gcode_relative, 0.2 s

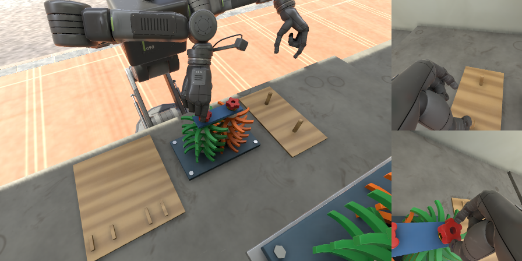R 576 -36 200, 0 0 -100, 84 -54 0, 11, tips 9 29 123, 16 64 125, 7 45 63, -10 41 56, -22 42 51. L 486 352 234, 29 -41 -87, -81 -58 0, 33, tips 15 -14 124, 15 -80 125, 7 -43 74, -10 -40 66, -21 -39 60. Base. Camera 905 -223 626, -54 26 -80, 46 89 -1

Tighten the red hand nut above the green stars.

T1 G91 G1 X-0.8 Y0.3 Z-0.1 A0.0 B-0.1 C-10.0 S0.0
T1 M100 (thumb) 1.6 0.2 -0.1
T1 M100 (index) 0.0 1.0 0.8
T1 M100 (ring) -0.9 2.5 -1.2
T2 G91 G1 X0.0 Y0.0 Z0.0 A0.0 B0.0 C0.0 S32.9
